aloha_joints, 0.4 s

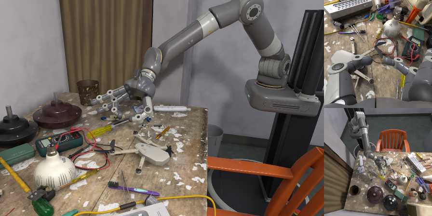R joints -50 46 -28 88 80 54 -39, 650 525 115, 22 76 -61, 97 -21 9, 27, tips 0 -26 158, 30 124 157, 0 24 161, -30 124 157. Torso joints 622. Camera 405 1232 473, 15 -91 -39, -98 -18 5
[-0.867, 0.796, -0.483, 1.531, 1.400, 0.949, -0.687, 0.18, 0.000, -0.026, 0.158, 0.030, 0.124, 0.157, 0.000, 0.024, 0.161, -0.030, 0.124, 0.157, 0.622]

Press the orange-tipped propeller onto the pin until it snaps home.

done
